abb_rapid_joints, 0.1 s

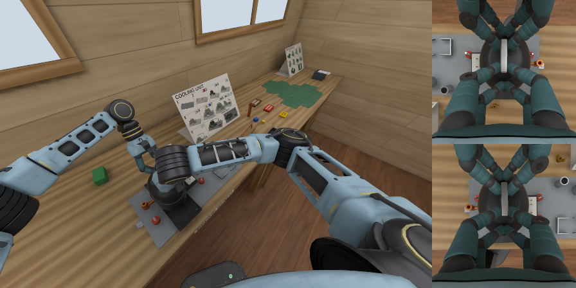R joints 73 17 -81 116 50 -88 155, 422 65 179, 41 23 -88, 49 -87 0, 3, tips 19 -8 130, 19 11 131, -19 5 130, -19 -4 130. L joints 77 27 -75 71 104 -102 -14, 483 99 178, -42 -25 -87, -50 86 0, 3, tips 18 9 130, 19 -10 131, -19 -3 130, -19 6 130. Torso joints 768. Base. Camera 139 -21 619, 66 -20 -72, -28 -96 0
T_ROB_R: MoveAbsJ [72.6,17.0,-81.4,116.0,50.4,-88.4,154.9], vmax, fine, tool0;
T_ROB_R: g_MoveTo 2.7;
T_ROB_R: Set_thumb [18.6,-8.4,130.2];
T_ROB_R: Set_index [18.6,10.5,131.1];
T_ROB_R: Set_middle [-18.6,4.6,129.6];
T_ROB_R: Set_ring [-18.6,-4.3,129.6];
T_ROB_L: MoveAbsJ [77.4,26.8,-75.1,70.9,104.2,-102.3,-13.6], vmax, fine, tool0;
T_ROB_L: g_MoveTo 2.7;
T_ROB_L: Set_thumb [18.3,9.4,130.0];
T_ROB_L: Set_index [18.6,-9.5,131.2];
T_ROB_L: Set_middle [-18.6,-3.3,129.8];
T_ROB_L: Set_ring [-18.6,5.5,129.7];
Set_torso [768.1];
Set_base [0.0,0.0,0.0];

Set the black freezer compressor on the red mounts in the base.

T_ROB_R: MoveAbsJ [72.2,16.9,-82.0,116.7,48.9,-88.1,155.7], vmax, fine, tool0;
T_ROB_R: g_MoveTo 0.0;
T_ROB_R: Set_thumb [18.8,24.8,105.6];
T_ROB_R: Set_index [18.6,-35.7,87.8];
T_ROB_R: Set_middle [-18.6,-36.5,88.2];
T_ROB_R: Set_ring [-18.6,36.7,88.6];
T_ROB_L: MoveAbsJ [77.1,27.1,-75.0,70.5,104.5,-102.7,-14.2], vmax, fine, tool0;
T_ROB_L: g_MoveTo 0.0;
T_ROB_L: Set_thumb [18.6,-23.1,106.2];
T_ROB_L: Set_index [18.6,36.5,87.0];
T_ROB_L: Set_middle [-18.6,38.6,86.8];
T_ROB_L: Set_ring [-18.6,-36.9,87.9];
Set_torso [769.6];
Set_base [-0.2,0.0,0.0];
